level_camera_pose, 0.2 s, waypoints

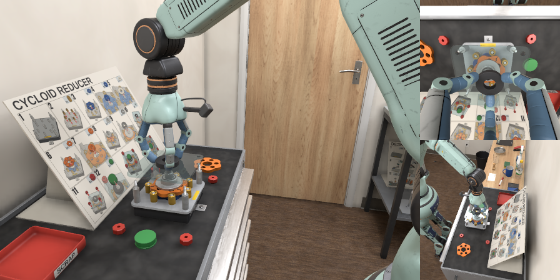R -94 299 637, 0 100 0, -69 1 -72, 45, tips 0 -31 146, 25 16 146, -26 15 145. Base. Camera 1380, 0 37 93, 100 0 0
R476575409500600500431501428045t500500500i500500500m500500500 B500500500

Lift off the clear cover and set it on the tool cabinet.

R474571401501600500431501428030t500526489i471481483m530482483
